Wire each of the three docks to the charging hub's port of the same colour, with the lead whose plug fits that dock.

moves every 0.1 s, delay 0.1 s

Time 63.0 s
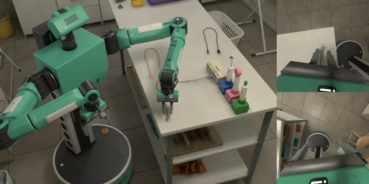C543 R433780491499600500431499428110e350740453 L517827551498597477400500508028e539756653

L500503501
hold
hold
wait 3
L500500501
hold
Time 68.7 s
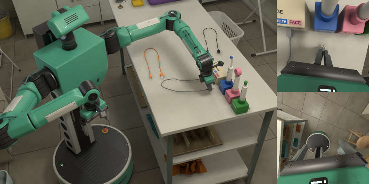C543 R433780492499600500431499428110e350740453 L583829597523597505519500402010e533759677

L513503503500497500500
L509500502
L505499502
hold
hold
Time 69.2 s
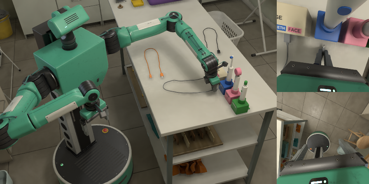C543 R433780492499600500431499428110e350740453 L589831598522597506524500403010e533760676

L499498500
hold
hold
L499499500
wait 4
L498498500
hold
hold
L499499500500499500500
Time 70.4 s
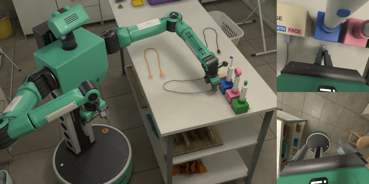C543 R433780491499600500431499428110e350740453 L589831598522597506524500403010e533760676

hold
hold
L502498500
L504498501
L505499501
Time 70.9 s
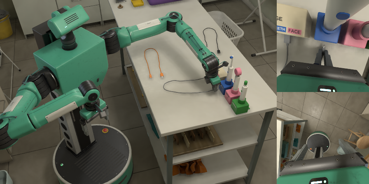C543 R433780491499600500431499428110e350740453 L590831598522597506525501403010e534760675

L504499501500499499500
L503499501
L502498501
L502498501
L502498501
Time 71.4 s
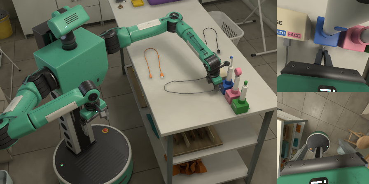C543 R433780491499600500431499428110e350740453 L593831599523597506526500403010e534760675

L502499501
hold
L501498500
hold
hold
L504498501
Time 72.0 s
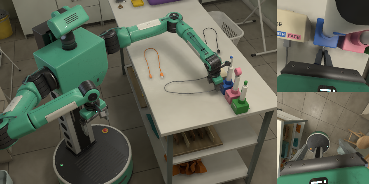C543 R433780491499600500431499428110e350740453 L593831599522597507526501403010e534760674

L507498502
L510498502
L511498503
hold
hold
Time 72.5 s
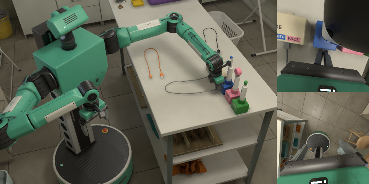C543 R433780491499600500431500428110e350740453 L595831600520598506526501403010e534760673

L504499501
L502499501
L499498500
L497498500
hold
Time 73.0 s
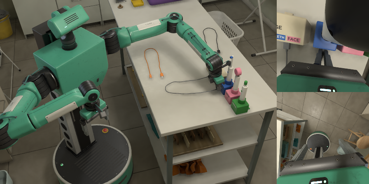C543 R433780491499600500431499428110e350740453 L595831600522597507526501403010e534760674

L497498500
hold
hold
L497498500500500500519
hold
hold
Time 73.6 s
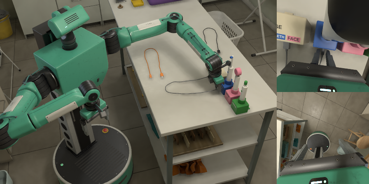C543 R433780492499600500431499428110e350740453 L594831599523597506526500403029e534760674

L499499500
L499498500
L497491500500501500500
L494482501500503500500
L493474505500507500500e496491509
L493471512500512500500
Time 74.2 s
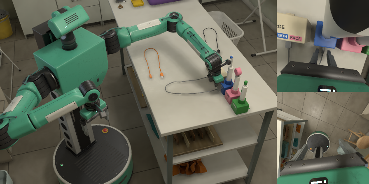C543 R433780491499600500431499428110e350740453 L593826600523597506523500403029e533758677

L496473522500516499500
L499478530500518499500
L502482536500519500500
L503487538500519500500
L504489538500519499500
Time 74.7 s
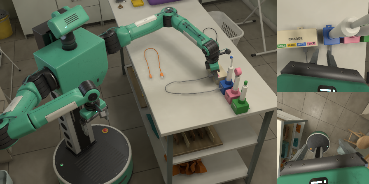C543 R433780492499600500431499428110e350740453 L592815613524597498492500400029e525760693

L503490538500518499500
L503490537500518500500
L504490538500519500500
L505491538500519499500
L506493539500519499500
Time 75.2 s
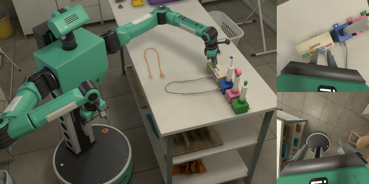C543 R433780492499600500431499428110e350740453 L594810634523597489459500409029e515765707

L507495538500518499500
L508498538500519500500
L508500537500519500500
L509502537500519499500
L511504537500518499500
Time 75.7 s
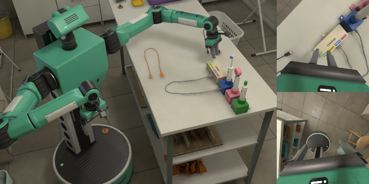C543 R433780492499600500431499428110e350740453 L598810653519596481431499428029e509768713

L512505537500518499500
L512506535500519500500
L511506536500519500500
L512507536500519499500
L512507536500519499500
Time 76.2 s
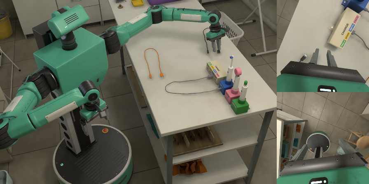C543 R433780492499600500431499428110e350740453 L604813673512596475411499455029e509768713

L512507536500519499500
L512507536500519500500
L512509535500519500500
L511512533500519500500e522492472
L508515527500516499500e520494472
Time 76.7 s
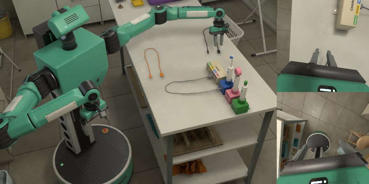C543 R433780492499600500431499428110e350740453 L611818692503596471401499488029e517765704

L506516519500512499500e518498473
L502516510500507499500e512503481
L500513503
L498508501
L498504500501500500500
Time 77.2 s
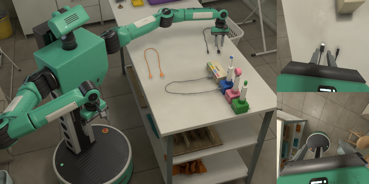C543 R433780491499600500431499428110e350740453 L613827699499595470400500503029e522765697

L498501500
hold
hold
hold
L499506499500501500500
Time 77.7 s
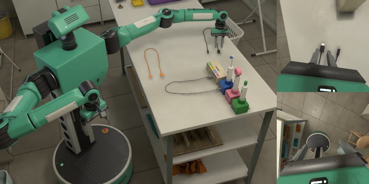C543 R433780492499600500431499428110e350740453 L613828699499596471400500503029e522765697

L499514499500502500500
L500517498500502500500
L500514499
L499510499499501499500
L498506500
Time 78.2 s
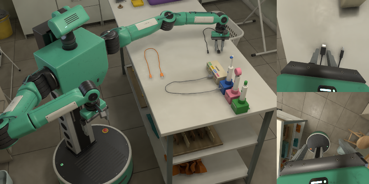C543 R433780491499600500431499428110e350740453 L614836698498596471400500506029e525768693

L497504500
L498501499
hold
hold
hold
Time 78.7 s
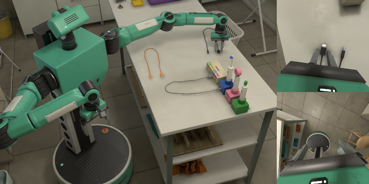C543 R433780491499600500431499428110e350740453 L614836698499595470400501506029e525769693

L498501499500500500472
hold
L499501499500500500500
hold
hold
hold
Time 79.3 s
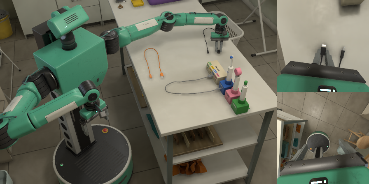C543 R433780491499600500431499428110e350740453 L613836698498595470400500506017e525769693

L500495499
L499487499500499500500
L497479498500494500500
L494473496500489499500
L490474491500485499500
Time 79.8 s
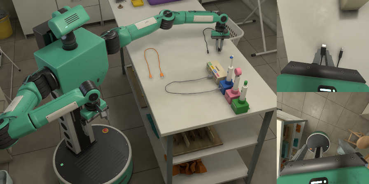C543 R433780491499600500431499428110e350740453 L613830697501596471400500498017e521766699

L486478486500482500500
L482484482500481500500
L480489480499481500500
L479493479499481500500
L479496478499481500500e481511517
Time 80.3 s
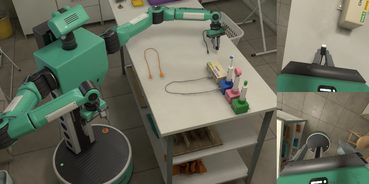C543 R433780492499600500431499428110e350740453 L605823688511596473406501465017e507769715

L479497477499480500500
L479498478499481500500
L479500479500481500500
L479499478500481500500
L479499478500481500500
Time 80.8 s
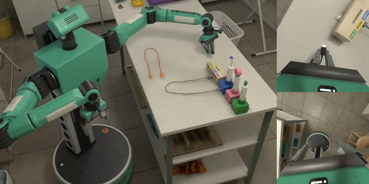C543 R433780492499600500431499428110e350740453 L595822676520595478424501435017e497773722

L478499478499481501500
L478499478499480500500
L479499479500480500500e495504503
L479499479500481500500
L480498478499481500500
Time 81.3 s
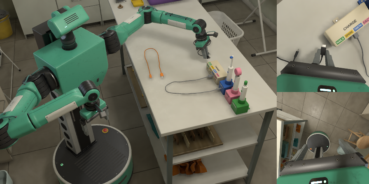C543 R433780492499600500431499428110e350740453 L585823664526595486451501413017e493774725

L479499478499481500500
L479499478500481500500
L479499478500481500500
L479499478500481500500
L479501478499481500500
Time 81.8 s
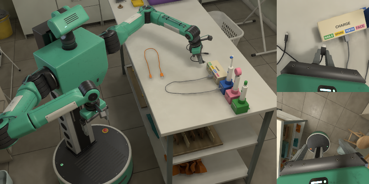C543 R433780492499600500431499428110e350740453 L575823652530595496484501401017e495773723

L481503479499481500500
L487508481500481501500
L494513485500481501500
L503514493500484500500
L511512501500488499500
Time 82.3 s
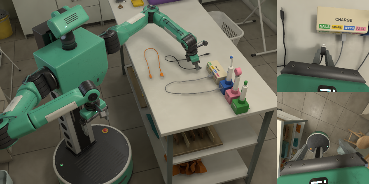C543 R433780491499600500431499428110e350740453 L571828644529596506517501402017e503770718

L514507504499492500500
L513502503499496500500
L509499503
L505498502
L502498500
